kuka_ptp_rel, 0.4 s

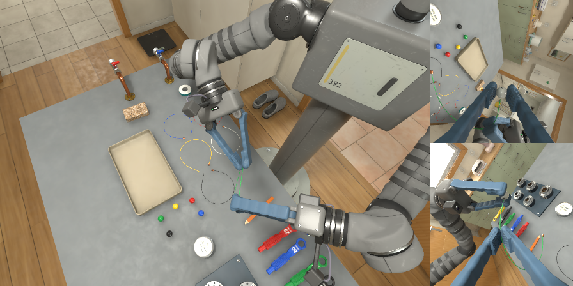R joints 26 49 -3 136 -120 89 13, 450 -158 322, 44 75 -50, 45 -67 -60, 0. L joints 44 2 -24 107 -146 98 49, 537 -119 321, 19 -90 -39, 25 -34 91, 19. Camera 664 -120 815, -40 -22 -89, -52 86 3

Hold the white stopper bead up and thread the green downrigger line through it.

R: PTP_REL {A1 0.70, A2 -0.30, A3 -1.00, A4 -0.82, A5 -0.36, A6 -0.19, A7 -0.27}
L: GRIP(16.1)
